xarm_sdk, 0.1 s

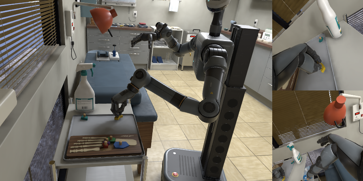R 479 -45 1130, 24 80 -54, 97 -18 17, 96, tips 17 -13 122, 29 106 124, 6 107 125, -18 107 121. L 525 391 863, 4 2 -100, -82 -57 -4, 2, tips 17 -37 123, 24 -56 125, 6 -55 124, -13 -41 62. Camera 333 1336 1414, 10 -91 -40, -99 -14 6
right.set_servo_cartesian([478.9, -45.2, 1130.4, 163.1, -55.4, 93.8])
right.set_gripper_position(850)
right.move_thumb(16.8, -12.7, 121.9)
right.move_index(29.1, 105.9, 123.5)
right.move_middle(5.6, 107.0, 124.6)
right.move_ring(-18.0, 106.8, 121.1)
left.set_servo_cartesian([524.9, 391.5, 862.5, -177.6, -0.2, -55.0])
left.set_gripper_position(16)
left.move_thumb(16.7, -37.0, 123.4)
left.move_index(24.3, -56.0, 125.1)
left.move_middle(5.6, -54.6, 124.2)
left.move_ring(-13.2, -40.7, 62.3)

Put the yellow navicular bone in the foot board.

right.set_servo_cartesian([478.9, -45.1, 1130.5, 163.1, -55.4, 93.8])
left.set_servo_cartesian([524.1, 397.6, 884.5, -177.6, -0.2, -54.0])
left.set_gripper_position(0)
left.move_thumb(17.8, -45.1, 121.4)
left.move_index(23.8, -49.4, 122.5)
left.move_middle(5.6, -50.9, 122.4)
left.move_ring(-13.2, -40.6, 59.7)
